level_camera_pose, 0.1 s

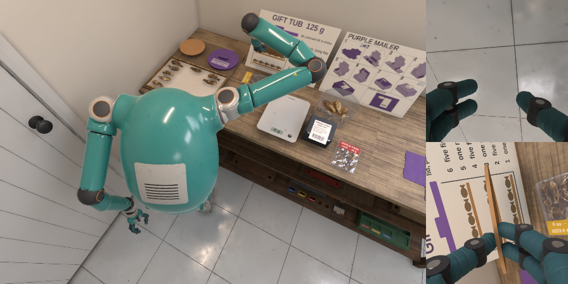R 233 673 939, 43 76 49, -51 65 -56, 0, tips 0 -7 145, 12 8 147, -12 11 146. L -456 1338 222, 10 95 -31, 64 17 75, 39, tips 0 29 146, 12 -28 146, -12 -28 146. Base. Camera 1678, -2 86 51, 100 3 0
R558668485543576549449565444000t500500500i500500500m500500500 L386834305510595469564517575039t500500500i500500500m500500500 B500500500

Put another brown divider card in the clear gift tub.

R570669476553576539439565455000t500509495i500492497m500494498 L386834305510595469564517575040
